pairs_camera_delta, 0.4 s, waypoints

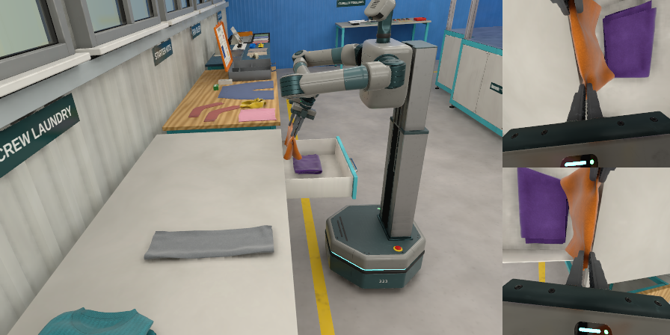R 240 -255 2090, -31 84 45, -95 -30 -10, 12. L 233 -182 1952, -31 84 45, 95 30 11, 5. Base. Camera 1632, -6 -89 -46

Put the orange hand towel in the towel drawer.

R: position x=-6 y=+49 z=+26 rotation rx=+0.3 ry=-3.2 rz=+6.2 grip=-5 | L: position x=-7 y=+48 z=+25 rotation rx=+0.5 ry=-3.1 rz=+6.1 grip=-5 | base forward=+0 left=+0 turn_left=+0.0
